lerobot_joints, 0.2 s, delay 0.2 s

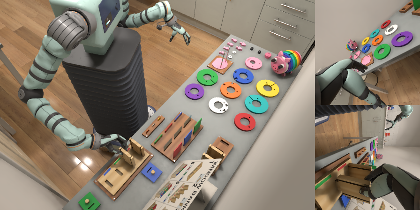R joints -35 32 28 108 113 -62 -107, 259 -475 109, 66 -24 -71, 39 92 6, 8, tips 12 30 105, 18 49 106, 3 51 105. L joints -8 6 -8 135 33 -106 41, 341 216 139, 0 0 -100, -100 0 0, 81, tips 13 10 103, 18 -89 104, 3 -90 105. Torso joints 341. Base. Camera 535 -814 1023, -18 54 -82, 96 28 -3
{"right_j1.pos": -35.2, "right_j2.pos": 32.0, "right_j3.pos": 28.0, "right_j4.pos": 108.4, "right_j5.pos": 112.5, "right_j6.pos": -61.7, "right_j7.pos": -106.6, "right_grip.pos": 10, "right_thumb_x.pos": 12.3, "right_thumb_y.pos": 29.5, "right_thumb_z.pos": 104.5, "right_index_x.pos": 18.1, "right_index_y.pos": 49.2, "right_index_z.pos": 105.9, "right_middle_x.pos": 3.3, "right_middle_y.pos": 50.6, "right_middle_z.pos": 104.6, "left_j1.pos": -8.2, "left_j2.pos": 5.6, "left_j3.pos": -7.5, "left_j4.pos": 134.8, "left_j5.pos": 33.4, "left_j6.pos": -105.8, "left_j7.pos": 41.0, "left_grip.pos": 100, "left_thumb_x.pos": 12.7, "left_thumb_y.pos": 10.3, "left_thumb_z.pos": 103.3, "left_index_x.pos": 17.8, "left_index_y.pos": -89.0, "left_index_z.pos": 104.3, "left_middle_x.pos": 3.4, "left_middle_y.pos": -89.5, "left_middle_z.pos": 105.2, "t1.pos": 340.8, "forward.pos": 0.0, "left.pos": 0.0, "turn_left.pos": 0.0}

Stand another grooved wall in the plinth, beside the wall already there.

{"right_j1.pos": -34.4, "right_j2.pos": 31.1, "right_j3.pos": 27.4, "right_j4.pos": 106.7, "right_j5.pos": 112.4, "right_j6.pos": -61.8, "right_j7.pos": -108.4, "right_grip.pos": 0, "right_thumb_x.pos": 13.4, "right_thumb_y.pos": 39.5, "right_thumb_z.pos": 101.5, "right_index_x.pos": 17.5, "right_index_y.pos": 41.8, "right_index_z.pos": 103.5, "right_middle_x.pos": 3.4, "right_middle_y.pos": 47.8, "right_middle_z.pos": 103.3, "left_j1.pos": -8.1, "left_j2.pos": 5.6, "left_j3.pos": -7.6, "left_j4.pos": 134.7, "left_j5.pos": 33.3, "left_j6.pos": -105.8, "left_j7.pos": 41.0, "left_grip.pos": 100, "left_thumb_x.pos": 12.7, "left_thumb_y.pos": 10.3, "left_thumb_z.pos": 103.3, "left_index_x.pos": 17.8, "left_index_y.pos": -89.0, "left_index_z.pos": 104.3, "left_middle_x.pos": 3.4, "left_middle_y.pos": -89.5, "left_middle_z.pos": 105.2, "t1.pos": 340.8, "forward.pos": 0.0, "left.pos": 0.0, "turn_left.pos": 0.0}
